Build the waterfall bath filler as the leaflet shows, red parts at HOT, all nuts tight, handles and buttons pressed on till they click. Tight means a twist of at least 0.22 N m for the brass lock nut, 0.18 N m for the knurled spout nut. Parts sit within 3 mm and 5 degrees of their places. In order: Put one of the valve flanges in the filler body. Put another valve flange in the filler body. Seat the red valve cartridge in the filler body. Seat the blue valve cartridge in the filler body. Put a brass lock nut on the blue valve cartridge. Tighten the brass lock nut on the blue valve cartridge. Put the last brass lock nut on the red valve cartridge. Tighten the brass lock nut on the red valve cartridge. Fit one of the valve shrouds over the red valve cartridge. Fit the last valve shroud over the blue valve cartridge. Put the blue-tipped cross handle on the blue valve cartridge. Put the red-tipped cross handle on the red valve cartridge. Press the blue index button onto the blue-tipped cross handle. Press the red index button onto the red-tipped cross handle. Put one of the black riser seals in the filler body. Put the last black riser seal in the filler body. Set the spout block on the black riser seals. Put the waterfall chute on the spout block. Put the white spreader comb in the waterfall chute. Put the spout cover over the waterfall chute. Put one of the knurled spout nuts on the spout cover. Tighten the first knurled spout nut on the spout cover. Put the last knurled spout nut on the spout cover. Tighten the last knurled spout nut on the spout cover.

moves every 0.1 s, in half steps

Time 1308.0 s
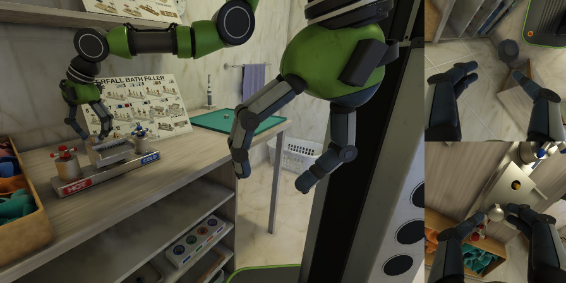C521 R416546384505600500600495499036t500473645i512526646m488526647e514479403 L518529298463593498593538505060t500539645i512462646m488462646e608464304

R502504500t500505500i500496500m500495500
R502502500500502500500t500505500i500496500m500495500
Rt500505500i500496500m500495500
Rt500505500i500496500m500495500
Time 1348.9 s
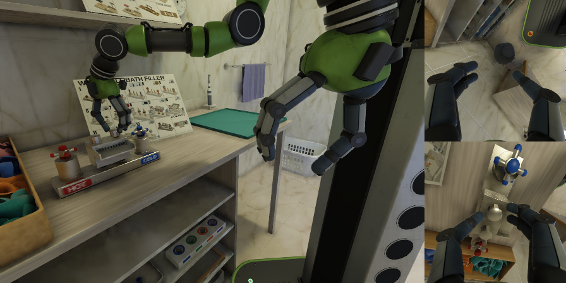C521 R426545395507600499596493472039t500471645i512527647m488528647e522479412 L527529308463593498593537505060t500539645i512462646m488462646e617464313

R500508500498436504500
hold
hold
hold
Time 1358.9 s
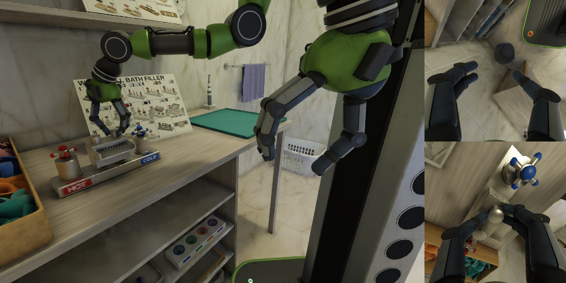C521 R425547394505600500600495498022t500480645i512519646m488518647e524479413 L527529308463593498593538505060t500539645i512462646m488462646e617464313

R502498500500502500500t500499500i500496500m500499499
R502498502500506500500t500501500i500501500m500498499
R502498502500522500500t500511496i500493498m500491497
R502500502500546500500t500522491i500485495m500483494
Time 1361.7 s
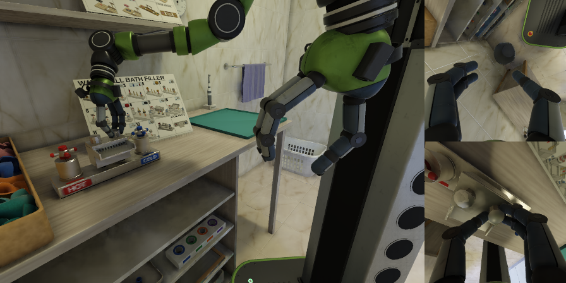C521 R426548394502600506517494598017t500482644i512516646m488516646e511474416 L527529308463593498593537505060t500539645i512462646m488462646e617464313

R502498502500652502500
R502498502500648504500
R502496502500628504500
R502496502500602506500
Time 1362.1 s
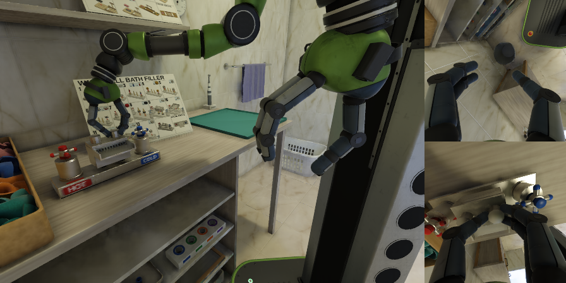C521 R425548394506600503577493564017t500482644i512516646m488516646e521479415 L527529308463593498593537505060t500539645i512462646m488462646e617464313

R502496500502564506500
R502496500502534504500
hold
hold
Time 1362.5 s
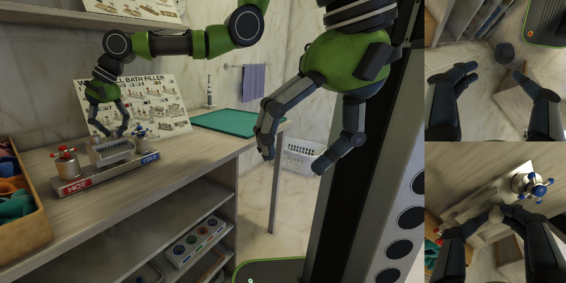C521 R425548394505600501592495539017t500482644i512516646m488516646e523479415 L527529308463593498593538505060t500539645i512462646m488462646e617464313

hold
hold
R504494500t500513495i500490497m500488496
R504490500502494502500t500499500i500499500m500499500
R502482500502476502500t500499500i500501500m500501500
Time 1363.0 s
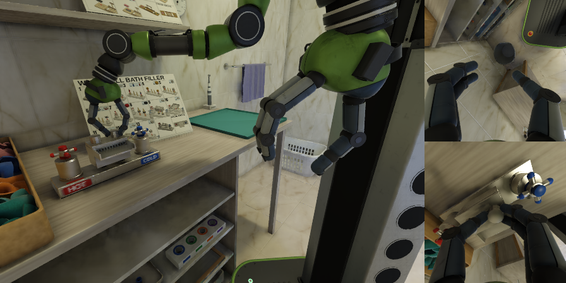C521 R426547394505600501591495540020t500480645i512517646m488516647e523480415 L527529308463593498593537505060t500539645i512462646m488462646e617464313

R502476500502450502500t500498500i500503500m500503500
R502478500502414502500t500498500i500504500m500504500
R502486500502382500500t500493500i500508500m500511500
R502494500500362500500t500491500i500508500m500509500
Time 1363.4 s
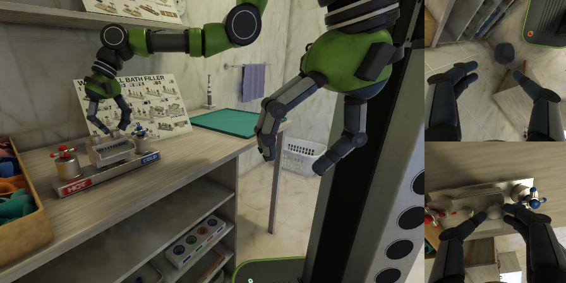C521 R426544394504600505563494578031t500475645i512523646m488523647e521479416 L527529308462593498593538505060t500539645i512462646m488462646e617464313

R500496500498352500500t500494500
R502498498496350500500t500498500
R502496498496348500500
R504496498498348500500i500501500
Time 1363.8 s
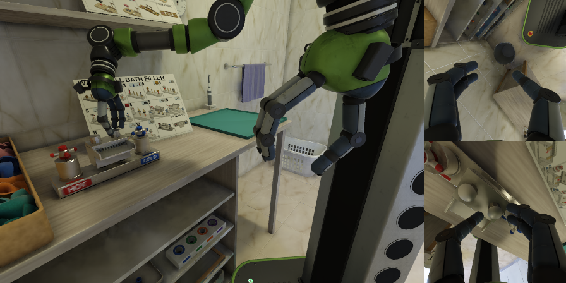C521 R426545394499600506485494599039t500471645i512527646m488527647e511474416 L527529308463593498593538505060t500539645i512462646m488462646e617464313

R504496500498348500500
R506496500500348498500
R506496502502350500500
R508498503507352515500
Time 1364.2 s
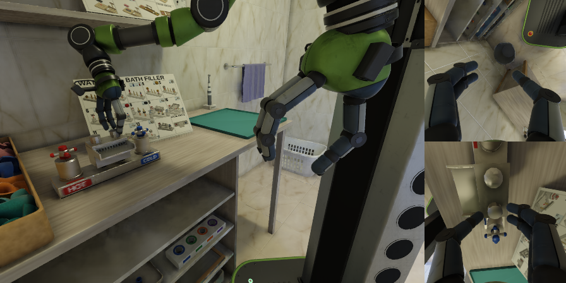C521 R426544395493600503417493555040t500471645i512528646m488528647e499467414 L527529308463593498593538505060t500539645i512462646m488462646e617464313

R510498503508356531500
R510498503508374529500
R510498501509392519500
R504498502509408509500
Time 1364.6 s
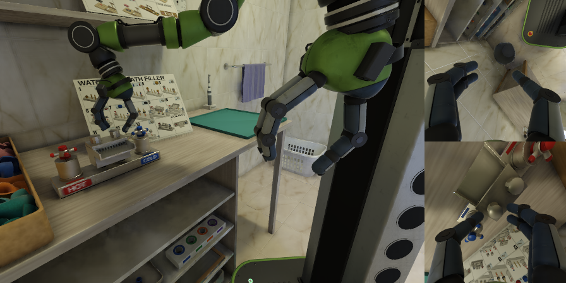C521 R427544395479598496403479489040t500471645i512528646m488528647e505471411 L527529308462593498593538505060t500539645i512462646m488462646e617464313

R502500502510412501500
R496500502513398485500
R494498500518380471500
R494496500518364473500
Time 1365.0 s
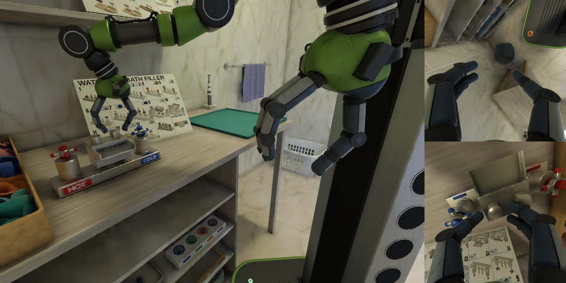C521 R426545395490599494424488436040t500471645i512528646m488528647e502468408 L527529308463593498593537505060t500539645i512462646m488462646e617464313

R500496500515356483500
R502496502509352493500
R504496502504350498500
R504496502502348500500
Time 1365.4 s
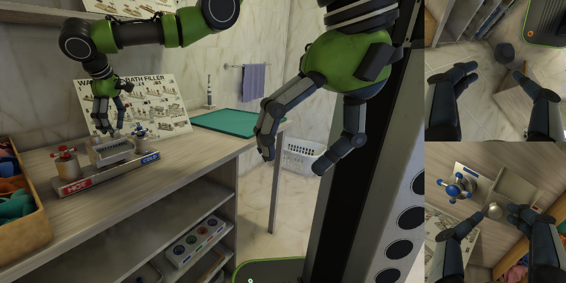C521 R426544395500600494495494400040t500471645i512528646m488528647e505470405 L527529308462593498593538505060t500539645i512462646m488462646e617464313

R502498502502348500500
R500500502502348502500
R500500500502350502500
R500502500500350504500
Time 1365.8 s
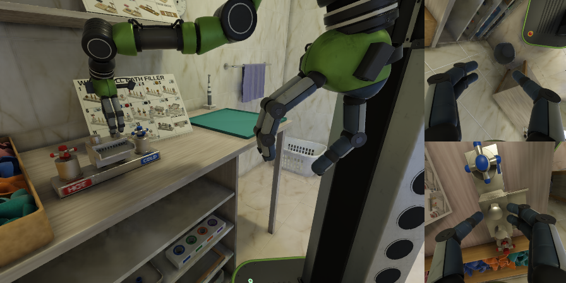C521 R426544395505600496571493430040t500471645i512528646m488528647e516476409 L527529308463593498593537505060t500539645i512462646m488462646e617464313

R500504500500354504500
R500508500500372504500
R498510500500398506500
R498508500498436504500
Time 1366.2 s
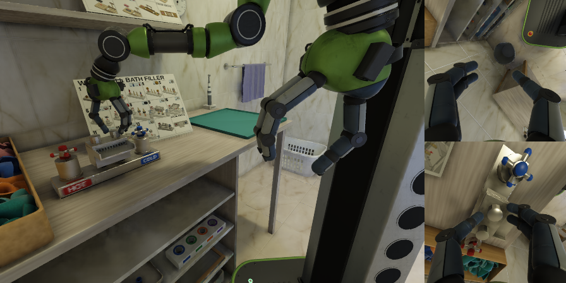C521 R426546395506600500599494490040t500471645i512528646m488528647e523479412 L527529308462593498593538505060t500539645i512462646m488462646e617464313

hold
R502502500498488502500
hold
hold
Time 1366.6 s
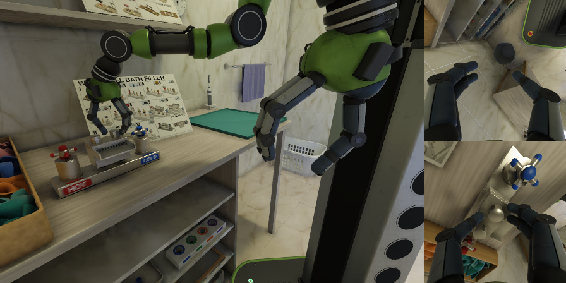C521 R425547394505600500600495500040t500471645i512528646m488528647e524480413 L527529308463593498593538505060t500539645i512462646m488462646e617464313

hold
R502500500t500504501i500496501m500495500
R502504500
R502504500500502500500t500504500i500495500m500495500
Rt500506500i500494500m500495500
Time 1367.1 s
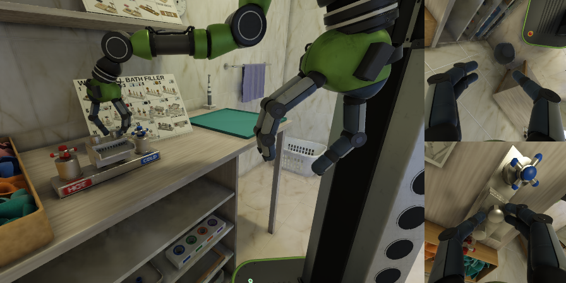C521 R425547394505600500600495499032t500474646i512524647m488523647e524480413 L527529308463593498593538505060t500539645i512462646m488462646e617464313

Rt500506500i500494500m500495500
R502498500500502500500t500505500i500494500m500495500
Rt500505500i500494500m500495500
Rt500501500i500494500m500495500
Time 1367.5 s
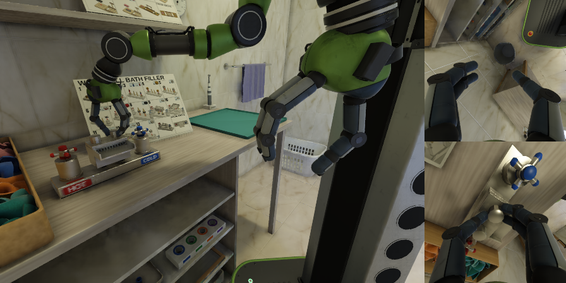C521 R425547394505600500600495498021t500480646i512518647m488518647e524480413 L527529308463593498593538505060t500539645i512462646m488462646e617464313

R502498500500502500500t500506498i500495498m500496498
R502500500500506500500t500517493i500487495m500488495
R502500502500522500500t500527487i500480491m500481492
R502498502500546500500t500528485i500479490m500479491
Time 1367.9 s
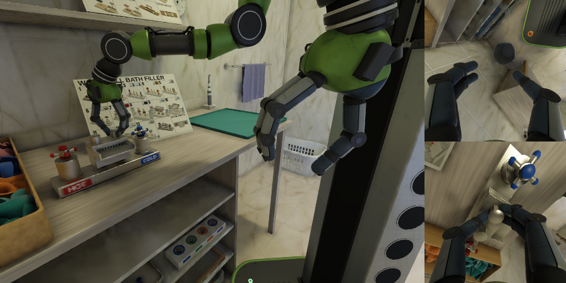C521 R425547395505600499600495492017t500482645i512516647m488517646e524479413 L527529308463593498593537505060t500539645i512462646m488462646e617464313

R504498502500582500500i500478490
R504498502500614500500t500527487m500478491
R504496502502636500500t500526487i500479491
R504496502502648500500
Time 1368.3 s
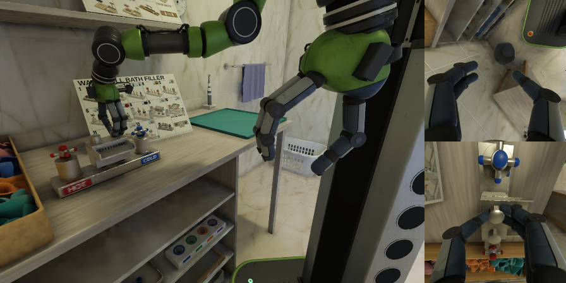C521 R426548395505600495577493437017t500482644i512516646m488517646e520478411 L527529308463593498593538505060t500539645i512462646m488462646e617464313

R504496502504652500500
R504496502504652500500
R504496500504652500500
R504496500502652500500
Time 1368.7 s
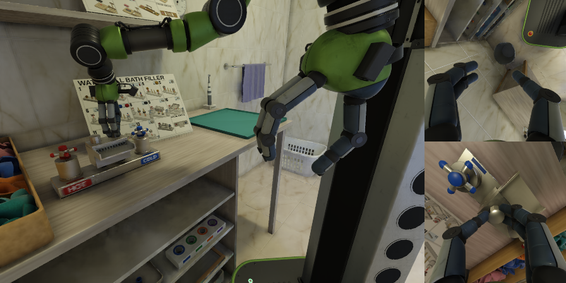C521 R426548395500600494504494400017t500482644i512516646m488517646e509472406 L527529308462593498593538505060t500539645i512462646m488462646e617464313

R504496500502652498500
R504496500500652498500
R504496500500652498500
R504496500500652498500
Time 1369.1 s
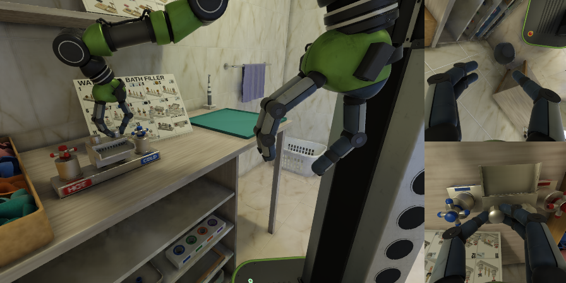C521 R426548395495600496428494430017t500482644i512516646m488517646e497465405 L527529308463593498593538505060t500539645i512462646m488462646e617464313

R504496500500652496500
R504496500498652496500
R502496500498652498500
R502496500498652498500
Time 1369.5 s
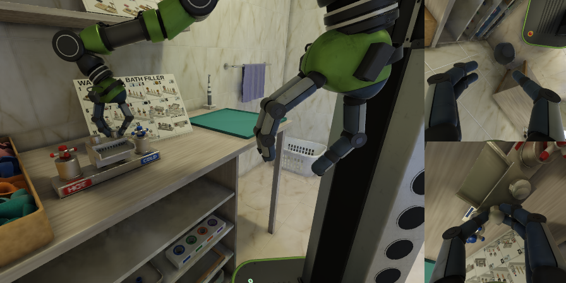C521 R426548394494600501400494506017t500482644i512516646m488517646e492461408 L527529308463593498593537505060t500539645i512462646m488462646e617464313

R502496500498652498500
R502498500496652500500
R502498500496652500500
R502498500496654500500
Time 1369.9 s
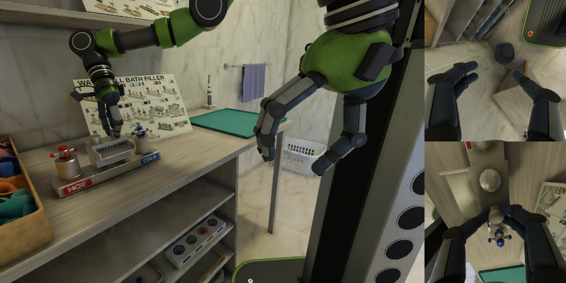C521 R426548394497600505438494578017t500482644i512516646m488517646e499467413 L527529308463593498593538505060t500539645i512462646m488462646e617464313

R502496502496654500500
R502496502498654502500
R502498502498654502500
R502498502498652502500
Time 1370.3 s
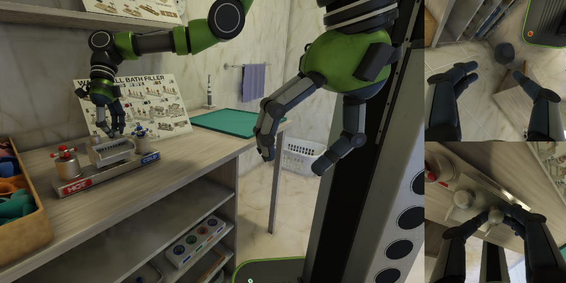C521 R426548394502600507517493598017t500482644i512516646m488516646e511474416 L527529308463593498593537505060t500539645i512462646m488462646e617464313

R502498502498652504500
R502496502498648504500
R502496502498630504500
R502496500498602506500
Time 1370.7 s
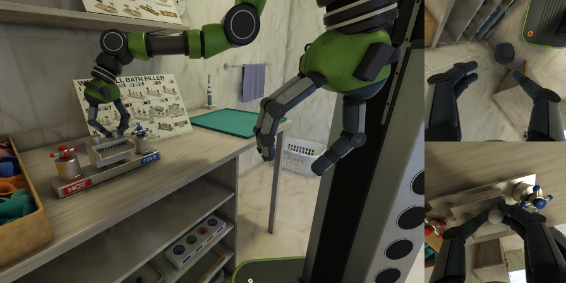C521 R425548394506600503581493558017t500482644i512515646m488516646e521479415 L527529308463593498593537505060t500539645i512462646m488462646e617464313

R502496500500564506500
R502496500500534504500
hold
hold
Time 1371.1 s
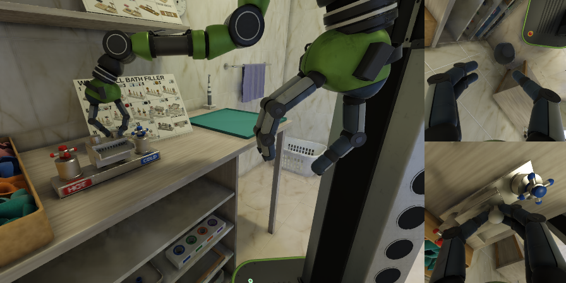C521 R425548394505600502592495539017t500482644i512515646m488516646e523479415 L527529308463593498593538505060t500539645i512462646m488462646e617464313

hold
hold
R504494500t500514495i500489496m500489496
R504490500500494500500t500499500i500499500m500499500
R504482498500476500500t500499500i500501500m500501500
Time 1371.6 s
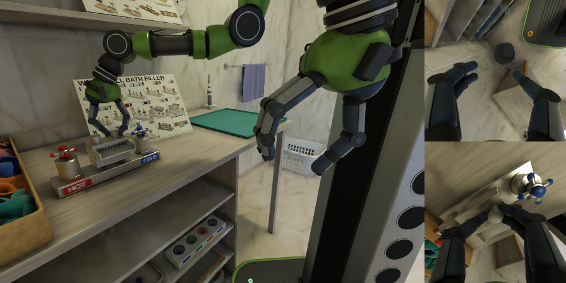C521 R426547394505600502591495541020t500479645i512516647m488517647e524480415 L527529308463593498593537505060t500539645i512462646m488462646e617464313

R504476498500452500500t500498500i500503500m500503500
R504478498500418500500t500498499i500504499m500504499
R504488498500390500500t500493500i500510500m500509500
R502496498500370500500t500491500m500509500
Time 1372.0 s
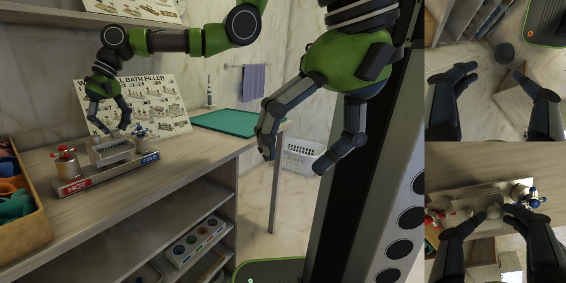C521 R426545394504600505564494576031t500474645i512523647m488523646e521479416 L527529308462593498593538505060t500539645i512462646m488462646e617464313

R500498498498360502500t500494500i500507500
R502498498498356502500t500498500
R502496498496354500500
R502496500498354500500
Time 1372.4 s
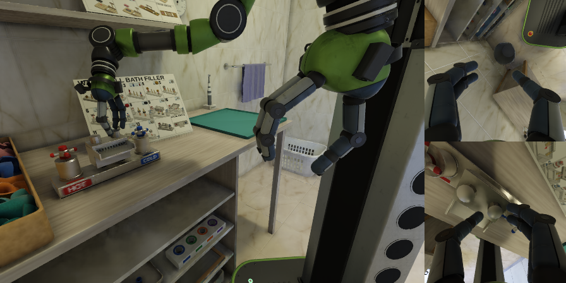C521 R426545394499600506490494599040t500471645i512527647m488528646e512475416 L527529308463593498593538505060t500539645i512462646m488462646e617464313

R504496500498356498500
R506496500498356498500
R506496500500356500500
R506498500503358510500
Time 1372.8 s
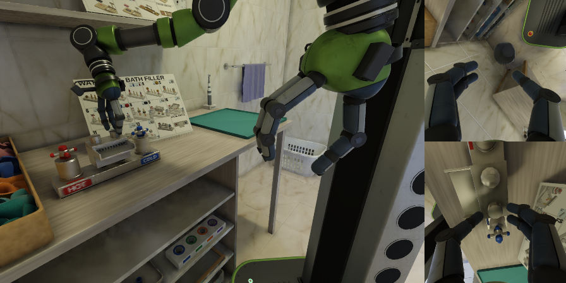C521 R426545395494600503422493562040t500471645i512528646m488528646e500468414 L527529308463593498593538505060t500539645i512462646m488462646e617464313

R508498501506360523500
R510500501508358527500
R508498503510354523500
R504498502512352503500
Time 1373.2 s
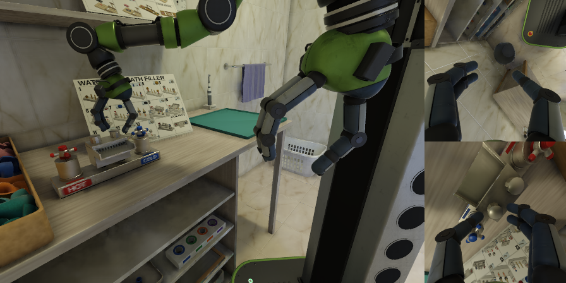C521 R427545395480598496403480488040t500471645i512528646m488528646e504470411 L527529308462593498593538505060t500539645i512462646m488462646e617464313

R500498502515352481500
R496496502518354473500
R496496502516356479500
R498498502511358489500
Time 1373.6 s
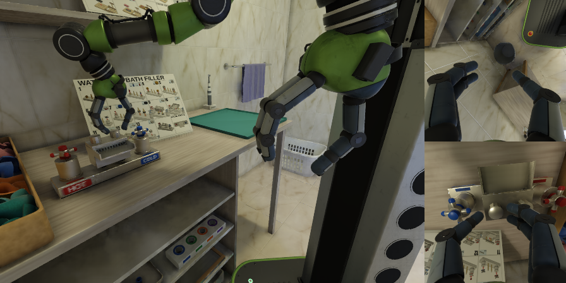C521 R426545395495600494441492420040t500471645i512528646m488528646e499466406 L526529308463593498593537505060t500539645i512462646m488462646e617464313

R502498502506356494500
R504500502504356498500
R504502502502358500500
R502508502502378502500
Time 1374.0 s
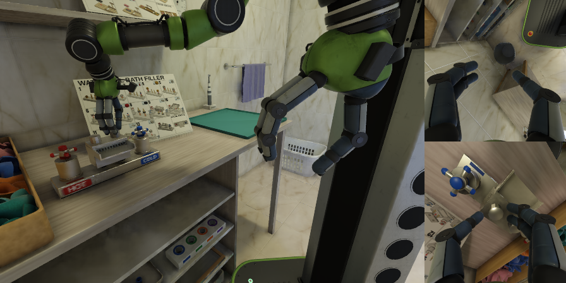C521 R426545395501600494515494401040t500471645i512528646m488528646e508472406 L527529308462593498593538505060t500539645i512462646m488462646e617464313

R500512502502402502500
R500510500502438502500
R500506500
hold
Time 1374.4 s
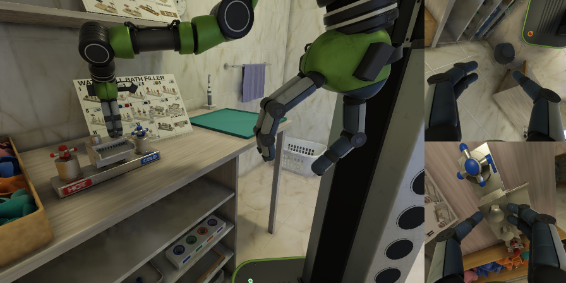C521 R426547395503600496548495412040t500471645i512528646m488528646e514475408 L527529308463593498593537505060t500539645i512462646m488462646e617464313

hold
hold
hold
R502502500t500504500i500495500m500495500
R502504500500502500500
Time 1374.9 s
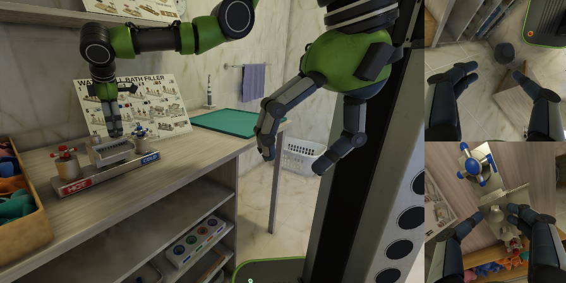C521 R426547395502600496548495413038t500471645i512527646m488527646e514475408 L527529308462593498593538505060t500539645i512462646m488462646e617464313

R502504500t500504500i500495500
Rt500504500i500495500m500495500
R502500500500502500500t500504500i500495500m500496500
Rt500504500i500495500m500495500
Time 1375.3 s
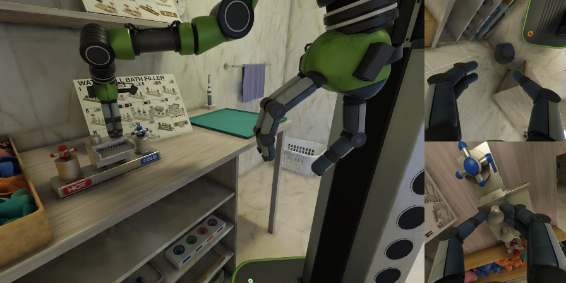C521 R426547395502600496548495412027t500477645i512520646m488521646e514475407 L527529308463593498593538505060t500539645i512462646m488462646e617464313

R502498502500502500500t500504500i500495500m500495500
R502498502500502500500t500504500i500495500m500495500
Rt500501501i500498500m500501500
R502500502500506500500t500509497i500493497m500492497
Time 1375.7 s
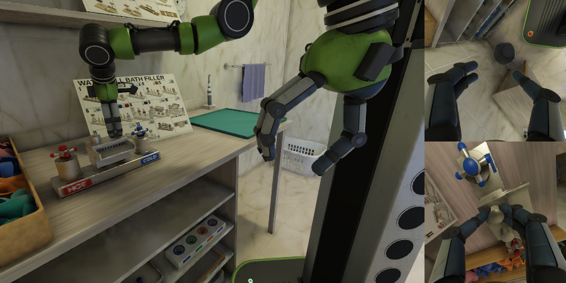C521 R426547395503600496547495412022t500480646i512517647m488520647e514475407 L527529308463593498593538505060t500539645i512462646m488462646e617464313

R502500502500520500500t500519491i500485493m500483493
R504500502500542500500t500520491i500484493m500482493
R504498500500574500500t500516493i500486495m500484494
R504498500500604500500t500516493i500486495m500483494
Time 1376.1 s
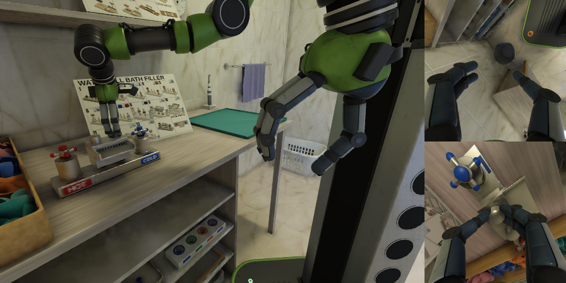C521 R426548395501600495522494403017t500482644i512515646m488518646e511473407 L527529308463593498593538505060t500539645i512462646m488462646e617464313

R504498500500624500500
R504498500500634500500
R504496500502636500500t500519492i500484494m500481493
R504496500502638498500t500522490i500482493m500479492
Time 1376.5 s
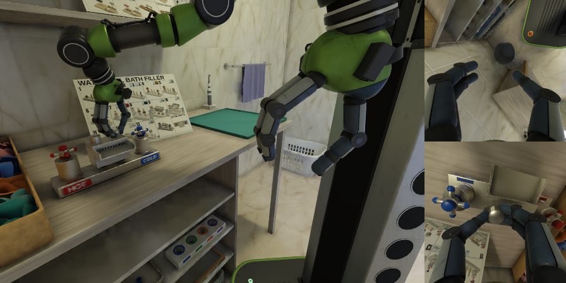C521 R426548395496600495451494413017t500482644i512515646m488518646e501467405 L527529308462593498593538505060t500539645i512462646m488462646e617464313

R504498500500638498500t500524488i500480492m500477491
R504496502500634498500
R504496502500616498500
R504496502500594498500
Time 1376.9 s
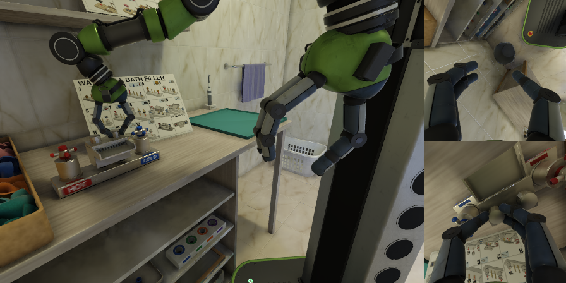C521 R426548394494600499407494465017t500483644i512515646m488518646e493462406 L527529308463593498593538505060t500539645i512462646m488462646e617464313

R504496502498560498500
hold
hold
hold
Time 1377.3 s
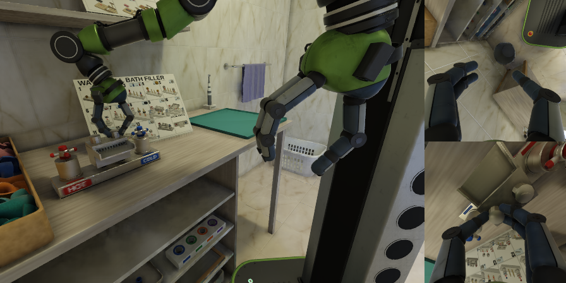C521 R426548394495600499402495483017t500483644i512515646m488518646e492461408 L527529308463593498593537505060t500539645i512462646m488462646e617464313

R504496504500502500500
hold
hold
hold
R504498504500510500500
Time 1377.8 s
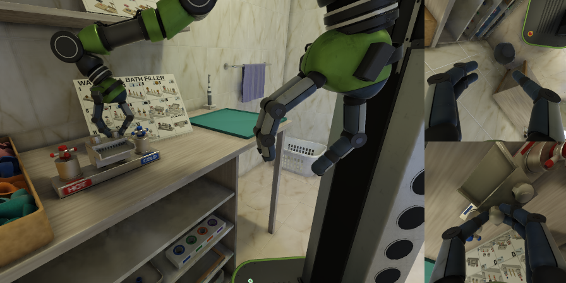C521 R426548394495600499401495484017t500483644i512515646m488518646e492461408 L527529308463593498593537505060t500539645i512462646m488462646e617464313

R504498504500522500500
R504498504500540500500
R504498504498552500500
R504496504498562500500
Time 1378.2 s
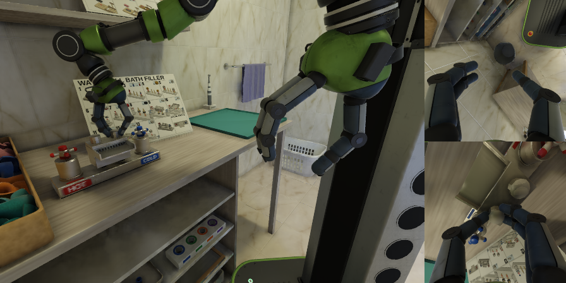C521 R426548394494600501400494506017t500483644i512515646m488518646e492461409 L527529308463593498593537505060t500539645i512462646m488462646e617464313

R504496504498566500500
R504496504500568500500
R504498504500568500500
R504498502500568500500
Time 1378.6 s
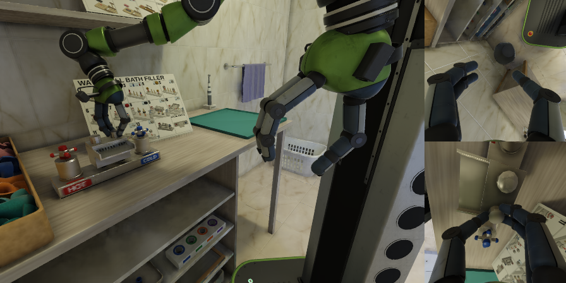C521 R426548394495600503409494541017t500482644i512515646m488517646e494463411 L527529308463593498593537505060t500539645i512462646m488462646e617464313

R504496502498568500500
R504496502498568500500
R504496504498570500500
R504496502498570500500
